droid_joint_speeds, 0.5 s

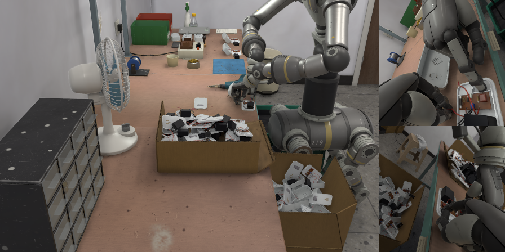R joints 60 15 -96 98 -158 40 -144, 418 159 752, 5 12 -99, 40 91 13, 0, tips 28 66 79, 24 93 102, 4 33 53, -8 32 50, -18 31 46. L joints 29 61 -50 108 56 -34 -28, 491 230 764, 21 11 -97, -47 88 0, 0, tips 13 -38 104, 19 -43 105, 5 -42 105, -8 -34 52, -17 -34 47. Torso joints 235. Camera 791 1845 1533, -4 -88 -48, -100 5 -1

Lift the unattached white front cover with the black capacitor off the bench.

[0.00, 0.00, 0.00, 0.00, 0.00, 0.00, 0.00, 1.00, 0.000, 0.000, 0.000, 0.000, 0.000, 0.000, 0.000, 0.000, 0.000, 0.000, 0.000, 0.000, 0.000, 0.000, 0.000, -0.12, 0.00, 0.14, 0.10, -0.25, -0.08, 0.42, 1.00, 0.000, 0.000, 0.000, 0.000, 0.000, 0.000, 0.000, 0.000, 0.000, 0.000, -0.002, -0.003, -0.001, 0.000, -0.004, 0.000]
